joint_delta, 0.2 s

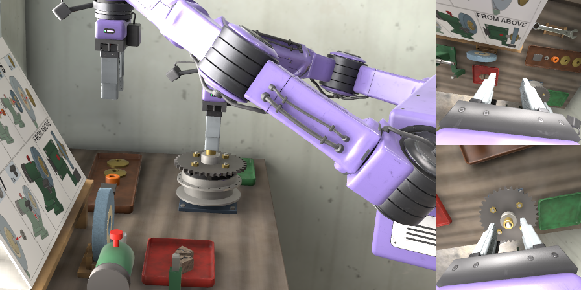R joints 92 22 104 83 -41 -132 -97, 532 -59 139, 0 0 -100, 44 -90 0, 50. L joints 122 18 72 46 -13 -135 -77, 611 189 282, 0 0 -100, 44 -90 0, 53. Torso joints 609. Camera -103 1227 585, 41 -86 -30, -89 -45 6

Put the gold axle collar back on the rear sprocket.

R576519489519607454551500 L501500500500501499501500
